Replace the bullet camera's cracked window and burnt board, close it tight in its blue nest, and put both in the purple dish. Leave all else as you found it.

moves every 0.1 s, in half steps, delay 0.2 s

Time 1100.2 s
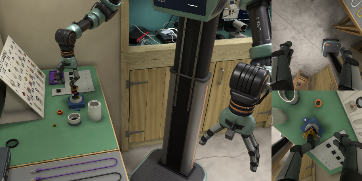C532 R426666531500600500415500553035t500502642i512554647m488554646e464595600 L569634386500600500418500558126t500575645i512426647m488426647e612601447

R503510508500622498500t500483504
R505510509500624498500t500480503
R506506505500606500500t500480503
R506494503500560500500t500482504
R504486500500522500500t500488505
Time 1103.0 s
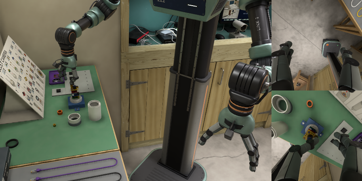C532 R425665532500600500410500544039t500498642i512554647m488554646e463594601 L568634387500600500418500558126t500575645i512426647m488426647e612601447

R500500500500384500500
R502500500500384500500
R504498498500384500500
R504498498500384500500
R504498500500384500500
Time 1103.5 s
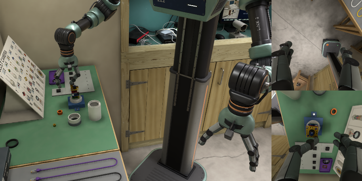C532 R426665531500600500415500447039t500498642i512554647m488554646e463594600 L568634387500600500418500558126t500575645i512426647m488426647e612601447

R504498500500386500500
R504498500500386502500
R504498500500386502500
R504498502500386500500
R504498502500384500500
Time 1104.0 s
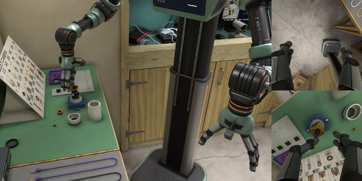C532 R426665531500600500501500400039t500498642i512554647m488554646e464595600 L568634387500600500418500558126t500575645i512426647m488426647e612601447

R504498504500384500500
R504498504502386500500
R504500504500394500500
R504508502500430500500
R502516502500470500500
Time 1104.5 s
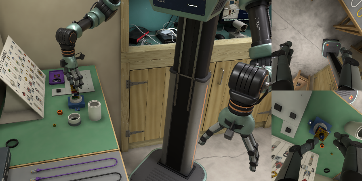C532 R427665531500600500585500447039t500498642i512554647m488554646e464595601 L568634387500600500418500558126t500575645i512426647m488426647e612601447

R502514500
R504508500500508500500
R502508498500548500500t500497502
R502508498498588500500t500496503
R500508498498612500500t500495504
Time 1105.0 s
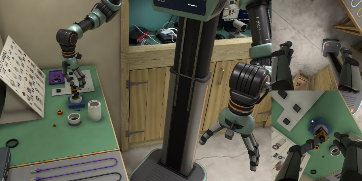C532 R427667531499600500586501449038t500499641i512554647m488554646e465596600 L568634387500600500418500558126t500575645i512426647m488426647e612601447

R500508498498618498500t500493505
R498508500500618498500t500492506
R498510502500618498500t500492506
R498510504500618500500t500492506
R497510506500610500500t500491505
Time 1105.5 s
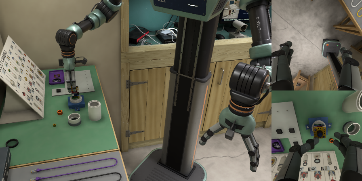C532 R426666530500600500503500400039t500498643i512554647m488554646e465596599 L568634386500600500418500558126t500575645i512426647m488426647e612601447

R497500506498572500500t500491504
R497490506t500490502
R491484511t500492501
R480482516500502500500t500500497
R474486519t500507497
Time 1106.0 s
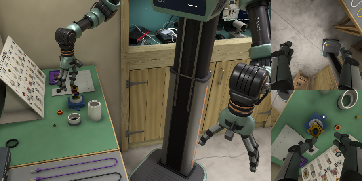C532 R425664531500600500453500412047t500490646i512554647m488554646e463594601 L568634386500600500418500558126t500575645i512426647m488426647e612601447

R472492517t500508497
R481496512
hold
hold
hold
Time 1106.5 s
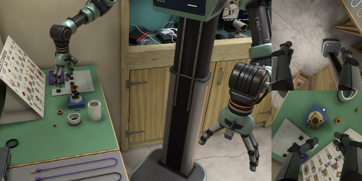C532 R419663534500600500453500412040t500497642i512554647m488554646e458589602 L568634387500600500418500558126t500575645i512426647m488426647e612601447

hold
R506502505498498502500t500477500i500492500m500491500
R510506505494496503500t500473494i500488498m500487497
R510504505t500473487i500488496m500487495
Rt500486488i500487489m500487487
Rt500496493i500487486m500488487
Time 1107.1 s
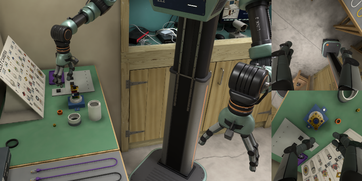C532 R420664535498600497454497411050t500477640i512546646m488545645e458587605 L568634387500600500418500558126t500575645i512426647m488426647e612601447

Rt500501498i500489489m500489490
Rt500502499i500490493m500490495
Ri500491498m500490499
Rt500502499i500488499m500487499
Rt500505500i500489500m500495500
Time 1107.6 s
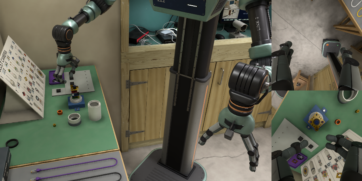C532 R421664535498600497454497411040t500471630i512529631m488528631e458587605 L568634386500600500418500558126t500575645i512426647m488426647e612601447

Rt500507501i500495500m500495500
Rt500503501i500500499m500499500
Rt500505498i500497498m500494498
Rt500501500i500498500m500497500
Rt500505500
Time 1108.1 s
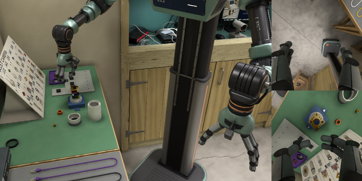C532 R421664535498600497454497411024t500477630i512518630m488518631e458587605 L568634387500600500418500558126t500575645i512426647m488426647e612601447

Rt500505501
Rt500504498i500497499m500497499
Rt500510494i500491496m500492496
R504500500t500502499i500498499m500499499
R513508495t500499502i500502501m500503501
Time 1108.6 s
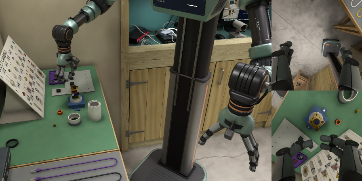C532 R421664535498600497454497411016t500482629i512515630m488515630e458587605 L568634387500600500418500558126t500575645i512426647m488426647e612601447

R521516490
R523522488t500498502
R517524492
R510524497
R506524501
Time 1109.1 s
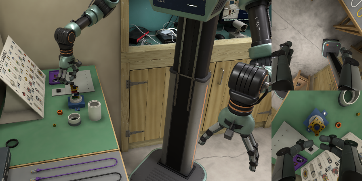C532 R424668533498600497454497411014t500484629i512515630m488515630e464593602 L568634387500600500418500558126t500575645i512426647m488426647e612601447

hold
R502504500
R500500502500500500500
hold
hold
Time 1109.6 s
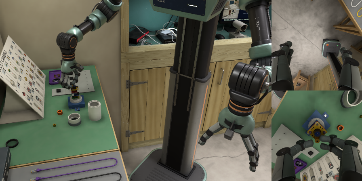C532 R425672532498600497454497411014t500484629i512515630m488515630e466596601 L568634387500600500418500558126t500575645i512426647m488426647e612601447

hold
hold
R500496502
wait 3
Rt500506500i500496500m500495500
hold
Ri500496500
